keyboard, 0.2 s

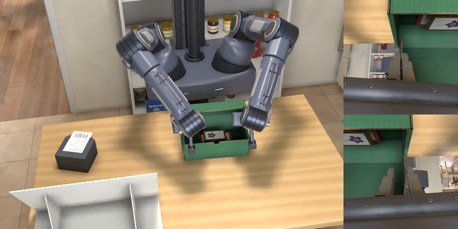R -2 1075 1283, -8 65 76, -99 5 -14, 22. L 209 1074 1297, -3 64 77, -100 -6 1, 2. Base. Camera 1218, -3 62 78, 100 5 0

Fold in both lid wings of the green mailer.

R> d1 f4 s14 k2 e1 L> x1
